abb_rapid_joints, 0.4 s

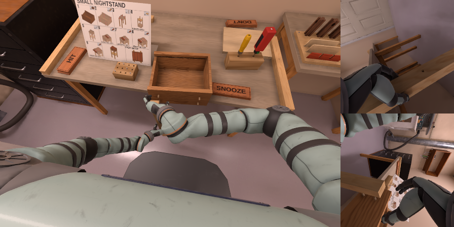R joints 59 19 -84 115 13 -83 41, 390 113 872, 79 -2 -61, 10 99 10, 63, tips 13 1 105, 17 77 106, 3 78 105. L joints 24 24 -80 51 -100 -45 100, 403 129 554, 89 6 -44, -8 100 -3, 34, tips 13 -15 104, 18 -61 106, 3 -61 105. Torso joints 247. Base. Head 9 58. Camera 120 12 1351, 41 8 -91, 16 -99 -2
T_ROB_R: MoveAbsJ [59.0,18.7,-83.7,114.5,12.9,-83.0,40.7], vmax, fine, tool0;
T_ROB_R: g_MoveTo 63.4;
T_ROB_R: Set_thumb [12.7,1.4,104.9];
T_ROB_R: Set_index [17.3,77.2,105.8];
T_ROB_R: Set_middle [3.5,77.6,105.4];
T_ROB_L: MoveAbsJ [23.7,24.0,-79.9,51.4,-100.0,-44.9,100.2], vmax, fine, tool0;
T_ROB_L: g_MoveTo 33.7;
T_ROB_L: Set_thumb [12.9,-14.9,104.4];
T_ROB_L: Set_index [17.7,-61.0,105.7];
T_ROB_L: Set_middle [3.5,-61.4,105.4];
Set_torso [247.5];
Set_base [0.0,0.0,0.0];
Set_head [9.1,58.1];

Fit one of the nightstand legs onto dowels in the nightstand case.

T_ROB_R: MoveAbsJ [59.3,15.6,-93.4,106.1,4.5,-72.6,38.5], vmax, fine, tool0;
T_ROB_R: g_MoveTo 63.8;
T_ROB_R: Set_thumb [13.1,1.0,105.0];
T_ROB_R: Set_index [17.3,77.4,105.8];
T_ROB_R: Set_middle [3.5,77.7,105.4];
T_ROB_L: g_MoveTo 18.7;
T_ROB_L: Set_thumb [15.1,-48.0,93.3];
T_ROB_L: Set_index [16.3,-38.9,98.2];
T_ROB_L: Set_middle [4.1,-49.4,101.2];
Set_base [-0.1,-0.2,0.0];
Set_head [9.2,57.9];
